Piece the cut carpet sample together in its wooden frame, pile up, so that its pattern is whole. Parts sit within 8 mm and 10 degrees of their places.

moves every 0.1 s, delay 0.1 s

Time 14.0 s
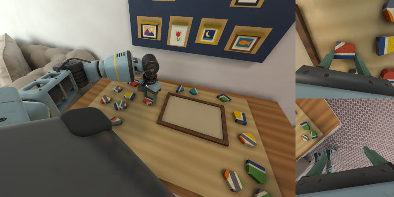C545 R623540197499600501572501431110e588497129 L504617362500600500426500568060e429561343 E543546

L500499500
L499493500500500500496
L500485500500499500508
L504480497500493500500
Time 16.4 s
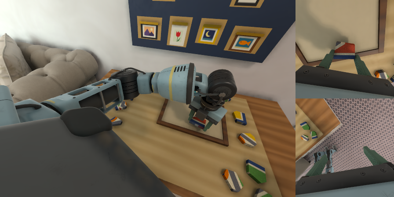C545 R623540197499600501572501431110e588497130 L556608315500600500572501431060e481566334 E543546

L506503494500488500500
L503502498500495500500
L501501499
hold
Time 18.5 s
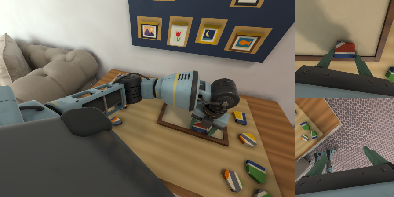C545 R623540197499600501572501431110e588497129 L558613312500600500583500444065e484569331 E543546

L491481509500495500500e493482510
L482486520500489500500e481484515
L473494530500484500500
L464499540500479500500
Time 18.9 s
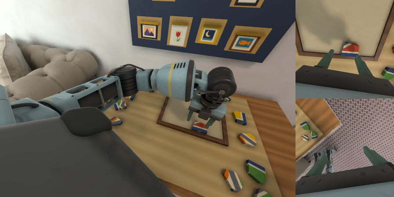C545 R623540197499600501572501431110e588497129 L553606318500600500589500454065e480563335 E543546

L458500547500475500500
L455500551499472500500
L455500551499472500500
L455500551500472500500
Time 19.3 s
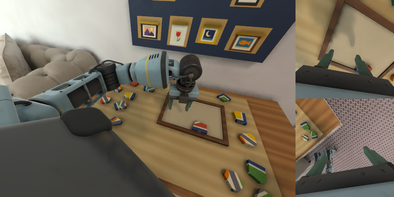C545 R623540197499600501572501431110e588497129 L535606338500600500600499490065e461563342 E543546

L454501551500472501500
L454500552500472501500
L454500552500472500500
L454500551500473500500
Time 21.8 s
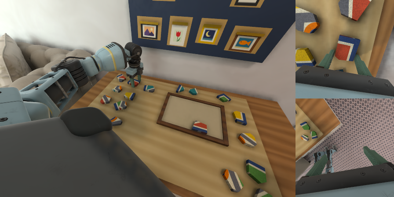C545 R623540197499600501572501431110e588497129 L483617398500600500553500585058e429560343 E543546

L500499500500500500497
hold
L500499500500500500497
L500493500
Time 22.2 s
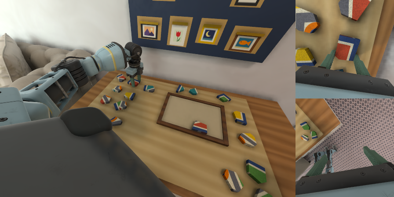C545 R623540197499600501572501431110e588497129 L483617398500600500553500585055e429560343 E543546

L501485499
L505480495500505500500
L512480488500512500500
L523485478500522500500
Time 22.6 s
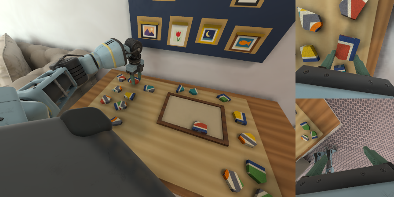C545 R623540197499600501572501431110e588497129 L485610396500600500557500582054e429559343 E543546

L532491470500531500500
L541496462500539500500
L545499458500543501500
L547500456500545501500
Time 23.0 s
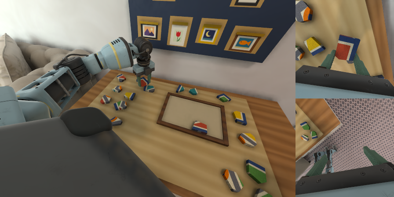C545 R623540197499600501572501431110e588497129 L499607383500600500589500546054e432558344 E543546

L548500455500546500500e526502502
L547500455500545500500e530500502
L547500456500545500500
L548500455500546500500
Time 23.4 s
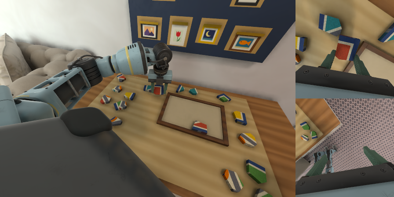C545 R623540197499600500572501431110e588497129 L519607363500600501598500480054e443559345 E543546

L548500456500546500500
L547500456500545500500
L546500456500545500500
L547500456500545500500
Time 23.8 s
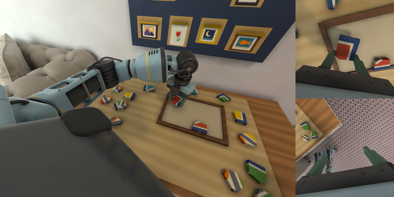C545 R623540197499600501572501431110e588497129 L539607344500600500563500422054e460560343 E543546

L548500456500546500500
L547502456500545500500
L545502457500543500500
L537503465500536500500
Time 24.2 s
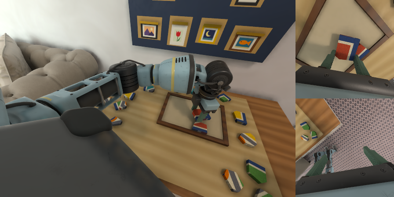C545 R623540197499600500572501431110e588497129 L559607325500600500501500400054e481559336 E543546

L528504474500528500500
L518504484500518499500
L509503491500509499500
L503502497500504500500
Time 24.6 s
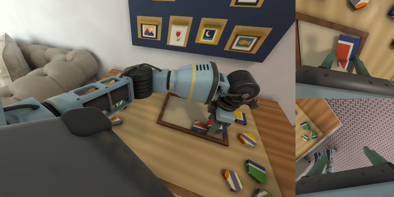C545 R623540197499600501572501431110e588497130 L570608315500600500465500406054e494558328 E543546

hold
L500500500
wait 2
L498500498
L497501495
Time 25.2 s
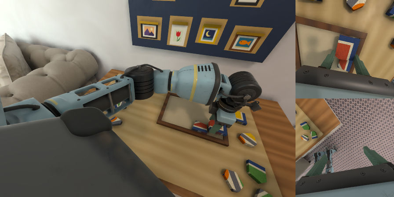C545 R623540197499600501572501431110e588497129 L570609314500600500463500407054e495558327 E543546

L498503496
L499504498
L500506499
L500507499
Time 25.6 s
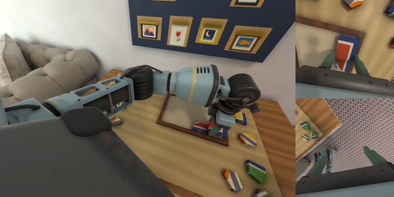C545 R623540197499600501572501431110e588497129 L569610313500600500463500407054e494559328 E543546

L500508500
L500508500
L500506499
hold
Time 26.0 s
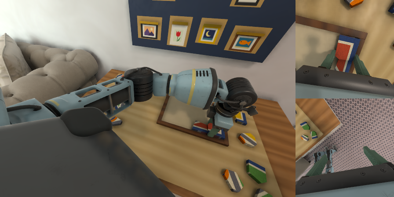C545 R623540197499600501572501431110e588497129 L569613312500600500463500407054e494561327 E543546

hold
hold
L500500500500500500503
hold
hold
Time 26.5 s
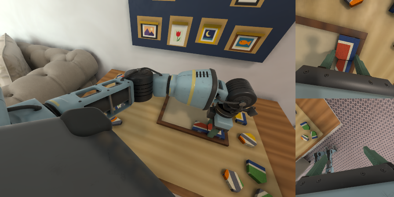C545 R623540197499600501572501431110e588497129 L569614312500600500463500407057e494561327 E543546

hold
L500496500
L500487500
L497481503500499500519
L491482508500497500500
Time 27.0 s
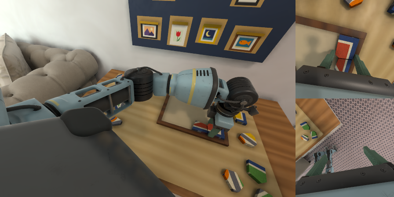C545 R623540197499600501572501431110e588497129 L569611312500600500463500407057e494560327 E543546

L481487516500495500500
L470494525500493500500
L460499533499490500500
L453500538499488500500
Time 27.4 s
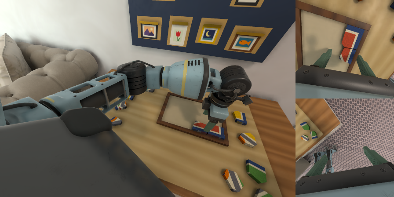C545 R623540197499600501572501431110e588497129 L562606319500600501470500405076e486558333 E543546

L450500542500487500500
L450500542500487500500
L449501543500487501500
L450500542500487500500
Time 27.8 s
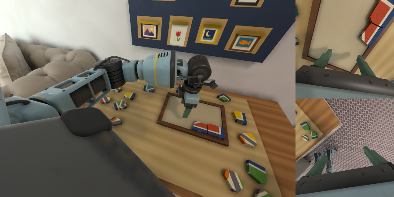C545 R623540197499600501572501431110e588497129 L541606336500600500488500401076e464558342 E543546

L449500542500487500500
L449500542500487500500
L449500543500487501500
L450500542500488501500e460491498
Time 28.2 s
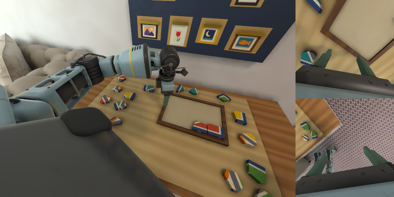C545 R623540197499600501572501431110e588497129 L517606357500600500510500401076e438557345 E543546

L450500542500488500500
L450500542500487500500
L449500542500487500500
L449500543500487500500
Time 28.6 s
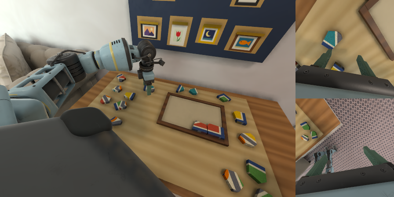C545 R623540197499600501572501431110e588497129 L498606373500600500526500403076e427554344 E543546

L450500542500487500500
L449500543500487500500
L450501542501487501500
L450503542501487501500
